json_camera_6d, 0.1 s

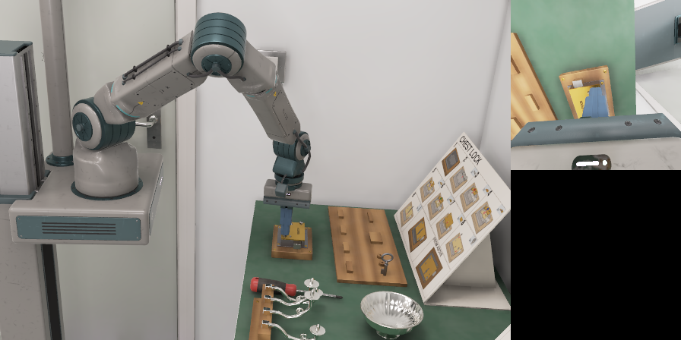R 73 145 1500, -4 92 39, -99 -10 13, 0. Base. Camera 779, 4 -92 -39
{"arm": {"position": [0.073, 0.145, 1.500], "rotation": [-0.164, 0.382, -0.910, -0.985, -0.104, 0.134], "gripper": 0.000}, "base": [0.000, 0.000, 0.000]}

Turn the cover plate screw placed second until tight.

{"arm": {"position": [0.073, 0.145, 1.500], "rotation": [0.358, 0.382, -0.852, -0.932, 0.102, -0.347], "gripper": 0.000}, "base": [0.000, 0.000, 0.000]}
